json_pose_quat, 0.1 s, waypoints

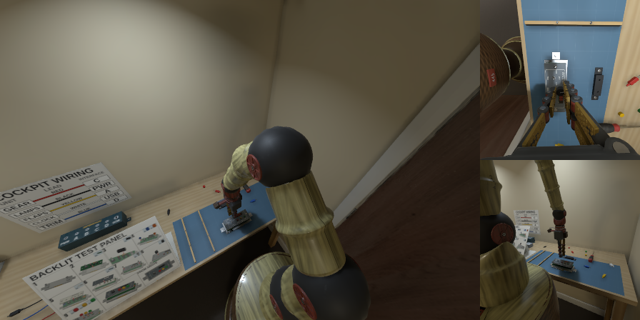R 433 14 950, 1 -1 -100, 99 12 1, 16. Base. Camera 49 158 1771, 64 -30 -71, -43 -90 0
{"arm": {"position": [0.433, 0.014, 0.950], "rotation": [0.007, 0.664, 0.747, 0.000], "gripper": 0.016}, "base": [0.000, 0.000, 0.000]}

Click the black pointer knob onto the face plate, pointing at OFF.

{"arm": {"position": [0.416, 0.032, 0.939], "rotation": [-0.001, 0.676, 0.737, 0.001], "gripper": 0.009}, "base": [0.000, -0.001, 0.000]}
